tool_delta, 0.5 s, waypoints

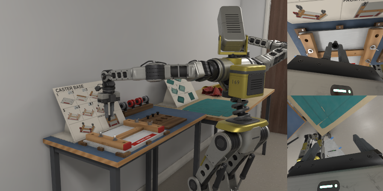R 693 188 1976, 0 100 0, 84 0 54, 110. L -181 387 1429, 0 100 0, 78 0 62, 20. Base. Camera 506, 0 19 98, 100 0 0

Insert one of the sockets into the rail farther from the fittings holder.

R500500500 L463379500501499466480 B500500500
